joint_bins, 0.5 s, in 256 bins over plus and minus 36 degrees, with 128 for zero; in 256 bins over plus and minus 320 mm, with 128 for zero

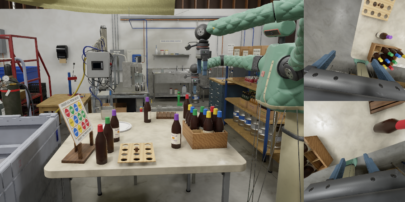R joints 98 78 -104 127 -92 84 -123, 580 -413 298, -1 1 -100, -13 -99 -1, 55. L joints -30 130 30 104 122 -77 31, 726 416 547, 0 0 -100, 0 -100 0, 110. Torso joints 921. Base. Camera 1054 1752 667, -4 -98 -20, -100 4 -1

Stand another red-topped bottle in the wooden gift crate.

116 154 136 92 126 124 92 127 128 128 128 128 128 128 128 255 128 128 128 128
